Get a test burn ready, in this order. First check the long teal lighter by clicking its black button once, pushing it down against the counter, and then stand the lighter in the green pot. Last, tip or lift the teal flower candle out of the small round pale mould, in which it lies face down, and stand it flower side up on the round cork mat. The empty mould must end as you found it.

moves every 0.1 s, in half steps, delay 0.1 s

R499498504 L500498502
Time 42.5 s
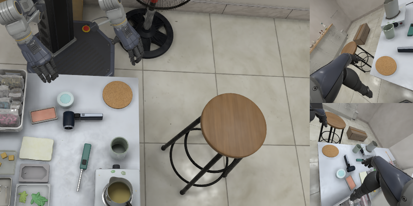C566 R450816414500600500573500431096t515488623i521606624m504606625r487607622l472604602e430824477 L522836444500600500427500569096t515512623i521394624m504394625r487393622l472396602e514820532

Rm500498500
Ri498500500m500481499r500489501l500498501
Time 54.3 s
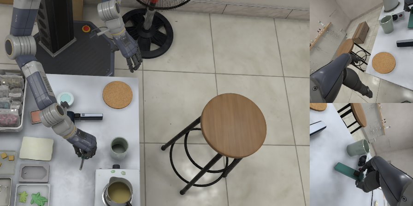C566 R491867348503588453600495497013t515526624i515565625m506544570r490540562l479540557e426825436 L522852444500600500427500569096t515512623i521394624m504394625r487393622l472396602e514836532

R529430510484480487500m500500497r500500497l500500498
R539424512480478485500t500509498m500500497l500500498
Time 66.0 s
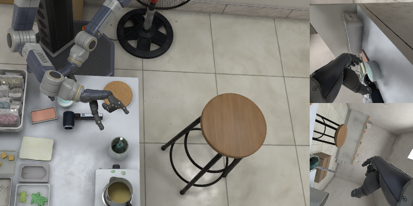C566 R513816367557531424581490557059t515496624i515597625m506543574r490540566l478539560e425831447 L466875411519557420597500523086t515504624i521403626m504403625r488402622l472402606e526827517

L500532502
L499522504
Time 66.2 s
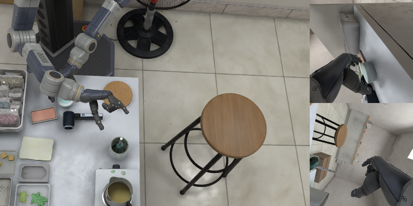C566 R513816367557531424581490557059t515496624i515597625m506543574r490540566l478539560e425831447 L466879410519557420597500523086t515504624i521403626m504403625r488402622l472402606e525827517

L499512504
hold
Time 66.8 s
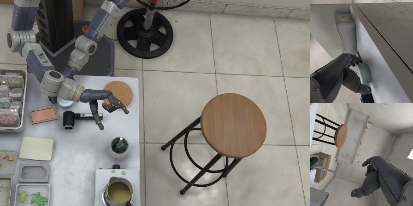C566 R513816367557531424581490557059t515496624i515597625m506543574r490540566l478539560e425831447 L466883411519557420597500523081t515501624i521405626m504405625r488405622l472403606e523828517

Lt500490500i500510500m500510500r500510500l500509502
Lt500495500i500501500m500501500r500504500l500505501
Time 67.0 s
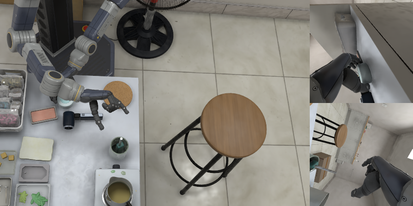C566 R513816367557531424581490557059t515496624i515597625m506543574r490540566l478539560e425831447 L466883411519557420597500523065t515493624i521413626m504413625r488414622l473410609e523828517

Lt500487500i500504500m500502500
Lt501478498i500509500m500504499l500501500
Lt501477498i500510500m500506499
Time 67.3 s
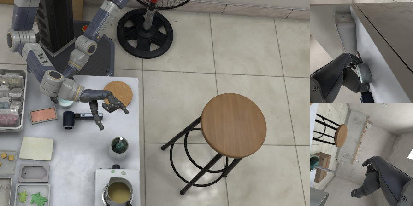C566 R513816367557531424581490557059t515496624i515597625m506543574r490540566l478539560e425831447 L466883411519557420597500523064t515492625i521413626m504413625r488416622l472414609e523828517

Lt501477497i500513499m500509499r500502500l500503500
Li499514499m500510499r500503500
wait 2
L500488502502498502500
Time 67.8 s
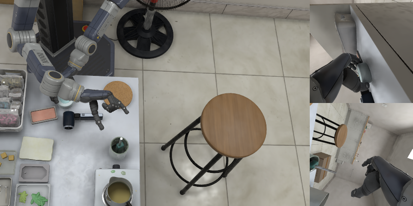C566 R513816367557531424581490557059t515496624i515597625m506543574r490540566l478539560e425831447 L466883411519557420597500523062t515490625i521413625m504413625r488419622l472417609e523828517

L500476502503496505500
L500460502503494509500
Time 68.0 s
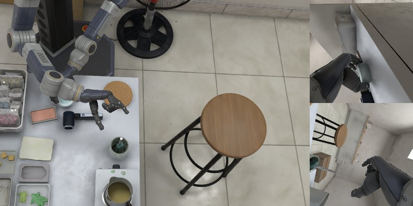C566 R513816367557531424581490557059t515496624i515597625m506543574r490540566l478539560e425831447 L466882411519557420597500524062t515490625i521413625m504413625r488419622l472417609e524828517

L504448501506490511500
L508444501510486514500
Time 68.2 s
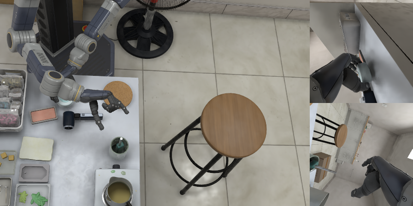C566 R513816367557531424581490557059t515496624i515597625m506543574r490540566l478539560e425831447 L466878411519559422596503526062t515490625i520413625m504413625r488419622l472417609e525828518

L514448502511484518500
L520464503513480520500
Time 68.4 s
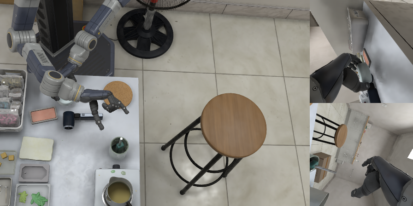C566 R513816367557531424581490557059t515496624i515597625m506543574r490540566l478539560e425831447 L467872411520563425595507531062t515490625i520413625m504413625r488419622l472417609e526828518

L528476502515478520500
L530486503517476523500
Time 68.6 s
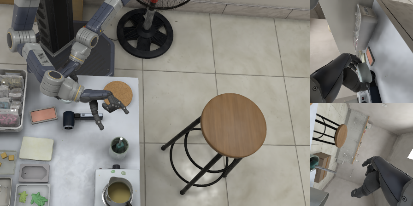C566 R513816367557531424581490557059t515496624i515597625m506543574r490540566l478539560e425831447 L469868411520568430591513539062t515490625i520413625m504413625r488419622l472417609e526829520

L534490501517476523500
L534494503515476522500
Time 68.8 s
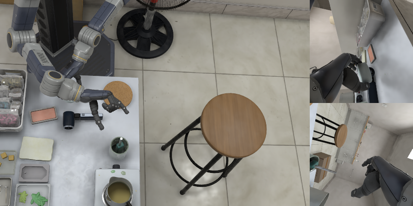C566 R513816367557531424581490557059t515496624i515597625m506543574r490540566l478539560e425831447 L473867411520576438584519550062t515490625i520413625m504413625r488419622l472417609e526830521

L536494503515476522500
L536492505515476522500
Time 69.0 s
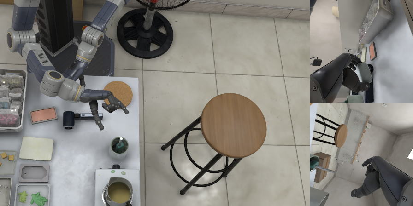C566 R513816367557531424581490557059t515496624i515597625m506543574r490540566l478539560e425831447 L476867411519580443579522557062t515490625i520413625m504413625r488419622l472417609e526830522

L536492505515476524500
L534494505515476524500
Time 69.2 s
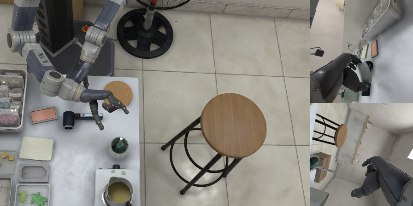C566 R513816367557531424581490557059t515496624i515597625m506543574r490540566l478539560e425831447 L480866412516585450572525565062t515490625i520413625m504413625r488419622l472417609e526831523

L536494505515476524500
L536494505515478524500
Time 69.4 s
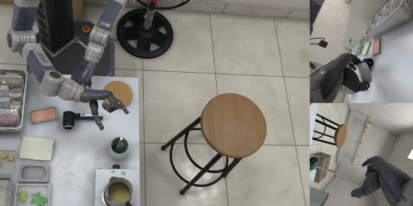C566 R513816367557531424581490557059t515496624i515597625m506543574r490540566l478539560e425831447 L484866413512589456563528573062t515490625i520413625m504413625r488419622l472417609e525831525

L536494505515478524500
L535494507514478526500
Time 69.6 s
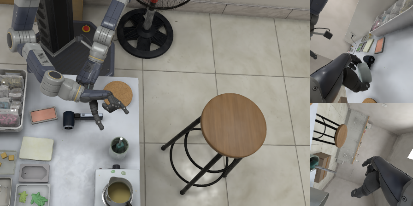C566 R513816367557531424581490557059t515496624i515597625m506543574r490540566l478539560e425831447 L488866413507592462553529580062t515490625i520413625m504413625r488419622l472417609e526832525

L535494509514478526500
L535494509514478526500
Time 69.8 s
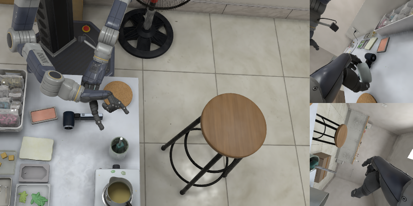C566 R513816367557531424581490557059t515496624i515597625m506543574r490540566l478539560e425831447 L491865414500595468543529585062t515490625i520413625m504413625r488419622l472417609e526832526

L535494509514480526500
L535494509514480526500
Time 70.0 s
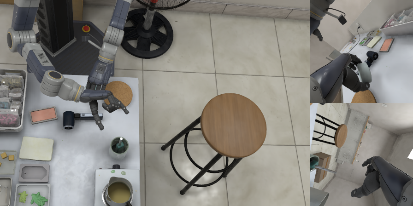C566 R513816367557531424581490557059t515496624i515597625m506543574r490540566l478539560e425831447 L495865415493596473532528590062t515490625i520413625m504413625r488419622l472417609e526832527

L535494509514480526500
L535496509514480526500t499477497i501514500
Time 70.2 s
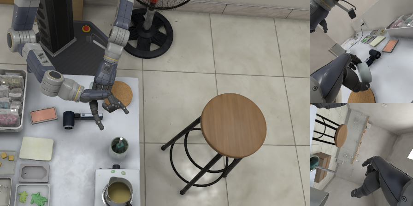C566 R513816367557531424581490557059t515496624i515597625m506543574r490540566l478539560e425831447 L499865416484596477522526594062t515490625i520413625m504413625r488419622l472417609e527833528

L533498509514480526500
L527506508514480528500
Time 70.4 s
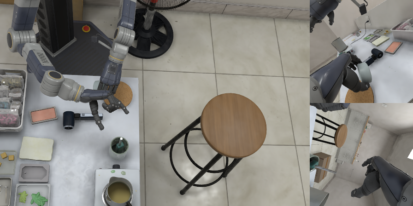C566 R513816367557531424581490557059t515496624i515597625m506543574r490540566l478539560e425831447 L502864417476595481512523597062t515490625i521413625m504413625r488419622l472417609e527833529

L523514508514480526500
L515518506513482522500t502477497i499513499
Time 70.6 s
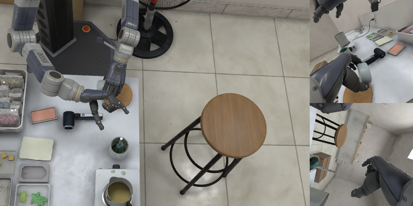C566 R513816367557531424581490557059t515496624i515597625m506543574r490540566l478539560e425831447 L505865418467593484502518598062t513490624i522413626m504413625r488419622l472417609e527833529

L507520505511484518500
L503518505508488513500
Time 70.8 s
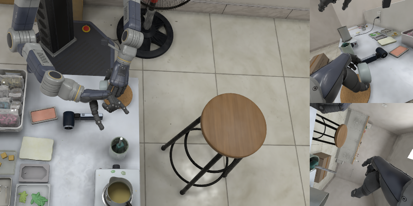C566 R513816367557531424581490557059t515496624i515597625m506543574r490540566l478539560e425831447 L507868418458590486492511599062t513490624i521413626m504413625r488419622l472417609e527833529

L502510502505492509500
L502504502t503477497
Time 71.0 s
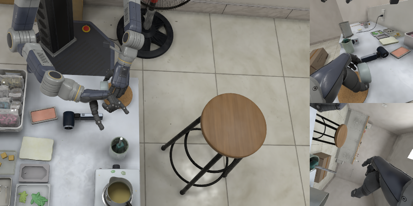C566 R513816367557531424581490557059t515496624i515597625m506543574r490540566l478539560e425831447 L507870419455588487487508599062t514490624i521413626m504413625r488419622l472417609e527833529

hold
L500498502
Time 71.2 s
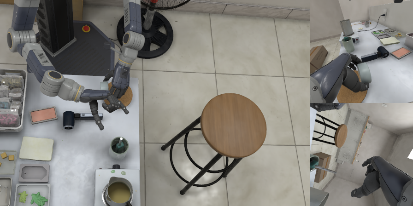C566 R513816367557531424581490557059t515496624i515597625m506543574r490540566l478539560e425831447 L507870419454588487487507599062t514490625i521413626m504413625r488419622l472417609e527833529

hold
L500498502500500502500
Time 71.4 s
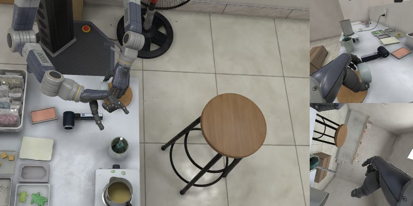C566 R513816367557531424581490557059t515496624i515597625m506543574r490540566l478539560e425831447 L507870419454588487487507599062t515490625i521413626m504413625r488419622l472417609e527833529

L502500502499500504500
L506502503499500508500
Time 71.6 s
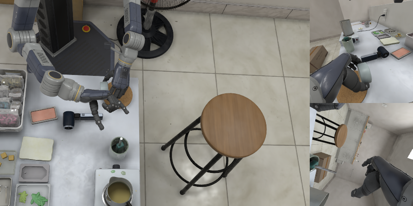C566 R513816367557531424581490557059t515496624i515597625m506543574r490540566l478539560e425831447 L507870418453587487487507599062t515490625i521413626m504413625r488419622l472417609e527833529

L508508503498500514500
L510512503497500520500
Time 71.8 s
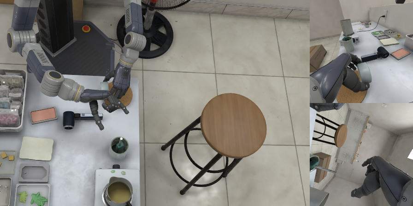C566 R513816367557531424581490557059t515496624i515597625m506543574r490540566l478539560e425831447 L507871419450586487486507599062t515490625i521413626m504413625r488419622l472417609e527833529

L511512506496500526500
L513512506496500528500
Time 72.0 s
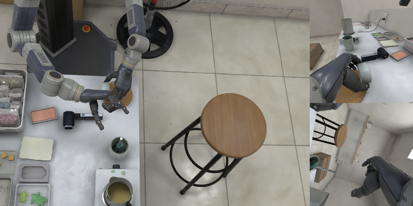C566 R513816367557531424581490557059t515496624i515597625m506543574r490540566l478539560e425831447 L508873419440579485486507599062t515490625i521413626m504413625r488419622l472417609e527833530

L514510504496500530500
L514506504496500530500
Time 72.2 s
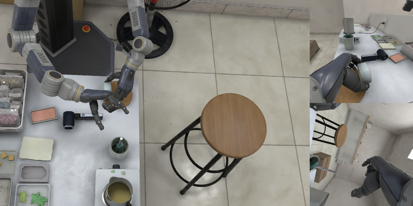C566 R513816367557531424581490557059t515496624i515597625m506543574r490540566l478539560e425831447 L509874419434574485485507599062t515490625i521413626m504413625r488419622l472417609e527833529

L514502504496500530500
L514502504496500530500
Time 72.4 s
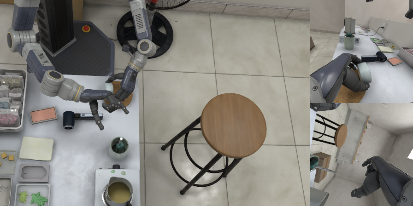C566 R513816367557531424581490557059t515496624i515597625m506543574r490540566l478539560e425831447 L511874419426565483484507598062t515490625i521413626m504413625r488419622l472417609e528832528

L514502504496500530500
L512502504496500530500
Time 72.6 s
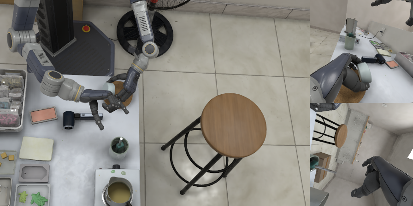C566 R513816367557531424581490557059t515496624i515597625m506543574r490540566l478539560e425831447 L512874419417554482483507598062t515490625i521413626m504413625r488419622l472417609e528831526

L510502503496498526500
L510502503497498522500
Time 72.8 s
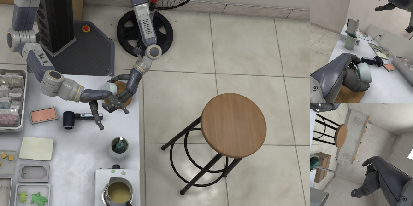C566 R513816367557531424581490557059t515496624i515597625m506543574r490540566l478539560e425831447 L513874419412544481482507598062t515490625i521413626m504413625r488419622l472417609e529830523

L505500505498500516500
L503498505499500510500
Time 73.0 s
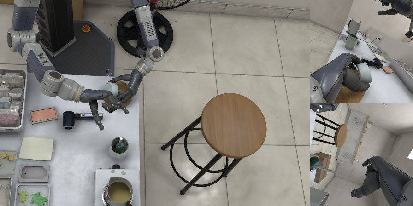C566 R513816367557531424581490557059t515496624i515597625m506543574r490540566l478539560e425831447 L514874419410539480481507598062t515490625i521413626m504413625r488419622l472417609e529829522

L502498502
hold
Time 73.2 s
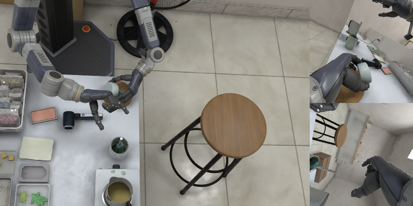C566 R513816367557531424581490557059t515496624i515597625m506543574r490540566l478539560e425831447 L514874419409536480481507598062t515490625i521413626m504413625r488419622l472417609e530828521

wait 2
Lt503477497
hold
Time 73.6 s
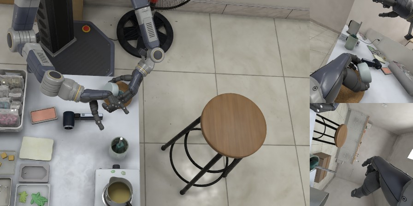C566 R513816367557531424581490557059t515496624i515597625m506543574r490540566l478539560e425831447 L514874419409537480481507598062t515490625i521413626m504413625r488419622l472417609e530828520

L501500504
L501500504500502500500
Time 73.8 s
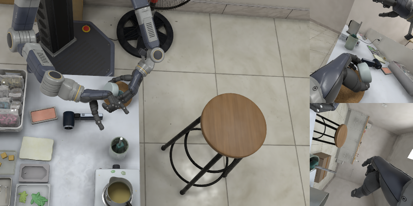C566 R513816367557531424581490557059t515496624i515597625m506543574r490540566l478539560e425831447 L514874419409537480481507598062t516490625i521413625m504413625r488419622l472417609e530828520

L499498504
L499498504500500500500
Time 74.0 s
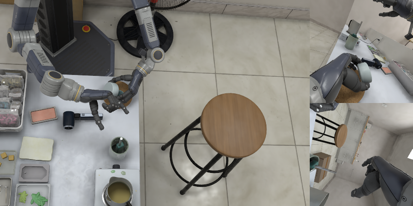C566 R513816367557531424581490557059t515496624i515597625m506543574r490540566l478539560e425831447 L514875420409537481482506598062t516490625i521413625m504413625r488419622l472417609e530828520

hold
L500496502
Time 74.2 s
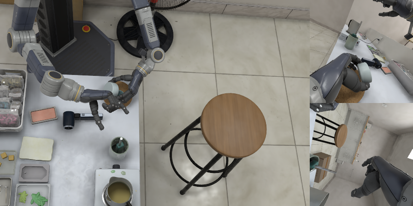C566 R513816367557531424581490557059t515496624i515597625m506543574r490540566l478539560e425831447 L514875420409537481482506598062t516490625i521413625m504413625r488419622l472417609e530828520

L498490502501500496500
L496482501501500490500
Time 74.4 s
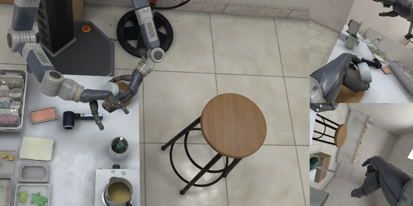C566 R513816367557531424581490557059t515496624i515597625m506543574r490540566l478539560e425831447 L514874420409537481482506598062t516490625i521413625m504413625r488419622l472417609e530828520

L493470503503500482500
L490456502502500476500
